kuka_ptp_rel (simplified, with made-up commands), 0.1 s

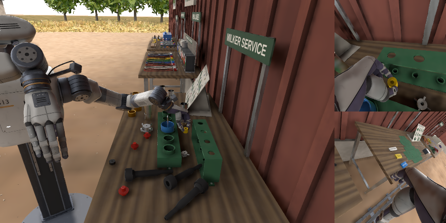R joints 114 6 -82 91 -103 97 -96, 509 91 329, 0 0 -100, 100 0 0, 96, tips 15 -12 123, 21 106 124, 4 106 125, -13 107 122, -28 104 102. L joints -41 46 61 121 31 -87 88, 304 665 104, 42 5 -90, 11 -99 0, 9, tips 15 -30 124, 15 -64 125, 7 -45 63, -10 -41 56, -22 -41 51. Torso joints 585. Base. Camera 1042 86 641, -76 48 -43, 53 85 1

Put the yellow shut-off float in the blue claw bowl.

R: PTP_REL {A1 0.04, A2 -0.04, A3 0.03, A4 -0.14, A5 0.04, A6 0.02, A7 -0.10}
L: PTP_REL {A1 -1.42, A2 -1.66, A3 5.68, A4 1.15, A5 5.86, A6 0.29, A7 -6.96}
L: GRIP(0.0)
